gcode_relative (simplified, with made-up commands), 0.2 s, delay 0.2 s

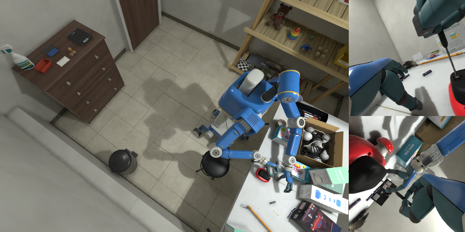R 521 -306 139, 84 -53 -13, 53 85 -3, 0, tips 18 35 107, 19 52 108, 6 44 66. L 626 -288 50, 20 -62 -76, -66 49 -57, 85, tips 15 3 124, 21 -97 125, 4 -97 125. Base. Camera -11 -936 1531, -26 28 -92, 70 71 2

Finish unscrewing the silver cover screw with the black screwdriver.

T1 G91 G1 X0.8 Y0.0 Z-0.6 A-0.1 B0.3 C5.7 S0.0
T1 M100 (index) 0.9 0.0 -1.0
T1 M100 (middle) 0.0 0.6 -1.0
T2 G91 G1 X-0.1 Y0.3 Z0.1
